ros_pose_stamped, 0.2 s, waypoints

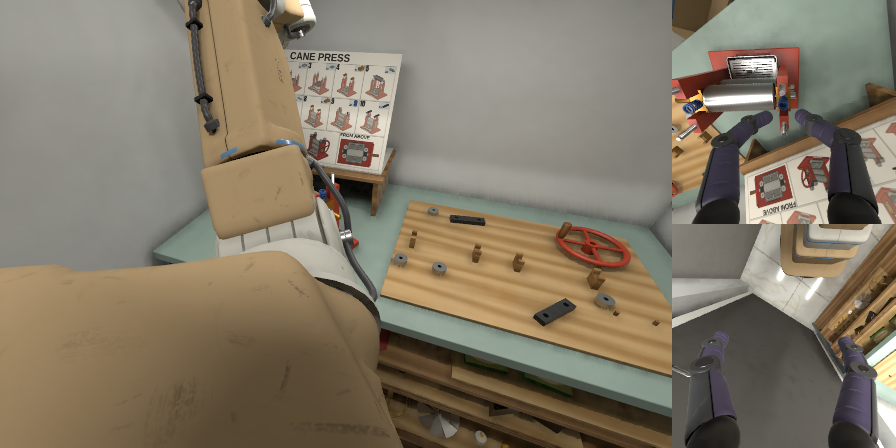R 347 -216 298, 0 0 -100, 0 100 0, 126, tips 0 -74 146, 0 74 147. L 30 733 210, 0 0 -100, -56 83 0, 26, tips 0 21 146, 0 -21 147. Base. Head 80 36. Camera 45 89 479, 14 79 -59, 99 -17 0
right_pose: {position: {x: 0.3466, y: -0.2158, z: 0.2980}, orientation: {x: 0.000, y: -1.000, z: 0.000, w: 0.000}}
right_gripper: {position: 0.1261}
right_thumb: {thumb_x: 0.0000, thumb_y: -0.0744, thumb_z: 0.1461}
right_index: {index_x: 0.0000, index_y: 0.0737, index_z: 0.1467}
left_pose: {position: {x: 0.0301, y: 0.7335, z: 0.2101}, orientation: {x: -0.293, y: 0.956, z: -0.001, w: 0.002}}
left_gripper: {position: 0.0256}
left_thumb: {thumb_x: 0.0000, thumb_y: 0.0211, thumb_z: 0.1463}
left_index: {index_x: 0.0000, index_y: -0.0211, index_z: 0.1466}
base: {forward: 0.0000, left: 0.0000, turn_left: 0.000}
head: {pan: 1.399, tilt: 0.632}

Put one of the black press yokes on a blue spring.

right_pose: {position: {x: 0.3465, y: -0.2157, z: 0.2980}, orientation: {x: 0.000, y: -1.000, z: -0.001, w: 0.001}}
left_pose: {position: {x: 0.0344, y: 0.7340, z: 0.2237}, orientation: {x: -0.293, y: 0.956, z: -0.002, w: 0.002}}
left_thumb: {thumb_x: 0.0000, thumb_y: 0.0218, thumb_z: 0.1464}
left_index: {index_x: 0.0000, index_y: -0.0218, index_z: 0.1466}
